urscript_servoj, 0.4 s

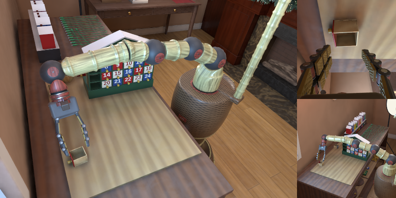R joints 14 64 9 22 35 87 86, 888 -41 101, 11 56 -82, -98 22 1, 64. Torso joints 132. Camera 1095 444 778, -58 -48 -65, -70 70 11
servoj([0.2362, 1.1148, 0.1514, 0.3912, 0.6147, 1.5154, 1.5095])
rq_move(131)
set_torso([0.132])

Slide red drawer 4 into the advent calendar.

servoj([0.2466, 1.1064, 0.1822, 0.3924, 0.6194, 1.4964, 1.4835])
